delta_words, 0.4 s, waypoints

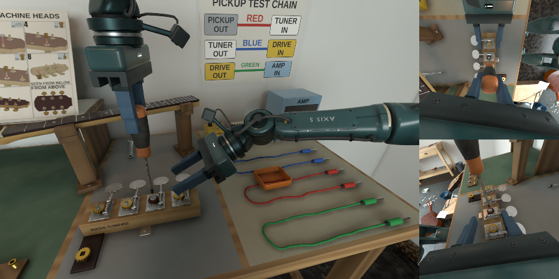R -69 273 309, -84 50 -19, -22 0 98, 54. L -128 131 296, -1 100 0, -1 0 -100, 28. Base. Camera 374, 0 49 87, 100 0 0

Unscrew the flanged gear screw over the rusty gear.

R right 0 L away 1 cw 54 close 28 B500500500
